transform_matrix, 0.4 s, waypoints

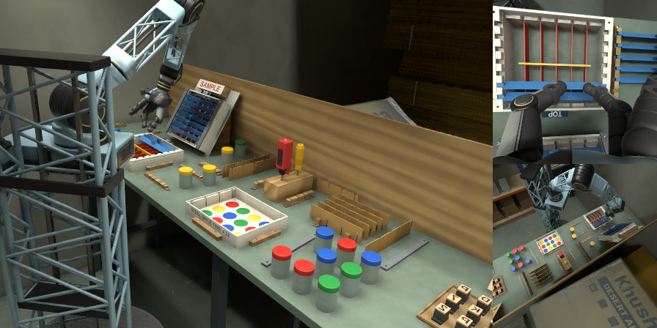R 667 2 125, -22 33 -92, 71 70 8, 30, tips 0 -28 176, 30 123 158, 0 26 178, -30 125 157. Base. Camera -1079 -597 672, 93 7 -37, 10 -99 6
matrix: -0.672 0.706 -0.224 0.667 0.629 0.703 0.332 0.002 0.391 0.082 -0.917 0.125; gripper: 0.030; thumb: 0.000 -0.028 0.176; index: 0.030 0.123 0.158; middle: 0.000 0.026 0.178; ring: -0.030 0.125 0.157
base: 0.000 0.000 0.000

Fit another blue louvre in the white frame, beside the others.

matrix: -0.671 0.707 -0.222 0.761 0.633 0.703 0.324 0.113 0.385 0.077 -0.920 0.125; index: 0.030 0.125 0.156; middle: 0.000 0.025 0.178; ring: -0.030 0.124 0.157
